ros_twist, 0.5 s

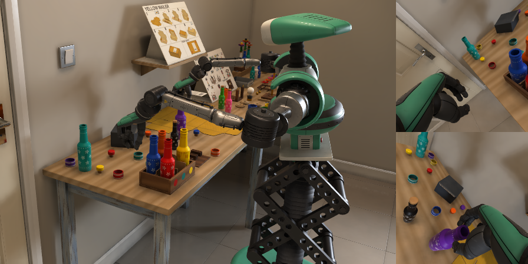R 555 -304 178, 0 0 -100, 97 23 0, 32, tips 15 22 125, 24 71 126, 7 69 126, -10 40 66, -21 40 59. L 553 379 242, 1 0 -100, -93 36 -1, 13, tips 15 -33 124, 24 -61 125, 6 -61 125, -10 -40 66, -21 -40 59. Base. Camera 97 1654 822, 17 -92 -36, -98 -20 5

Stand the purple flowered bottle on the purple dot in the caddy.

right_twist: {linear: {x: -0.001, y: 0.000, z: -0.005}, angular: {x: 0.00, y: 0.01, z: 0.00}}
right_gripper: {position: 0.011}
right_thumb: {thumb_x: 0.001, thumb_y: 0.020, thumb_z: -0.004}
right_index: {index_x: 0.000, index_y: -0.010, index_z: 0.000}
right_middle: {middle_x: -0.001, middle_y: -0.013, middle_z: -0.003}
right_ring: {ring_x: 0.000, ring_y: 0.000, ring_z: 0.000}
right_little: {little_x: 0.000, little_y: 0.000, little_z: 0.000}
left_twist: {linear: {x: 0.000, y: 0.000, z: 0.000}, angular: {x: 0.00, y: 0.00, z: 0.00}}
left_gripper: {position: 0.013}
left_thumb: {thumb_x: 0.000, thumb_y: 0.000, thumb_z: 0.000}
left_index: {index_x: 0.000, index_y: 0.000, index_z: 0.000}
left_middle: {middle_x: 0.000, middle_y: 0.000, middle_z: 0.000}
left_ring: {ring_x: 0.000, ring_y: 0.000, ring_z: 0.000}
left_little: {little_x: 0.000, little_y: 0.000, little_z: 0.000}
cmd_vel: {linear: {x: 0.000, y: 0.000}, angular: {z: 0.000}}
